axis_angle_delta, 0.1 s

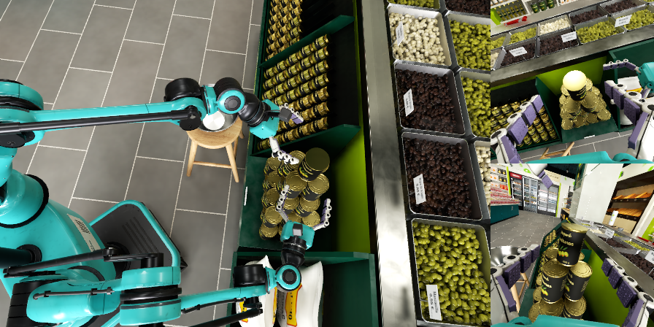R 730 -372 908, 84 53 -9, 54 -84 0, 116. L 766 -251 1027, 51 -58 -63, -75 -66 0, 116. Camera 390 -405 1759, 27 24 -93, 77 -63 6

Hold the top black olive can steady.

right position: 0.0 0.0 -1.5
left position: 0.0 0.0 -1.6
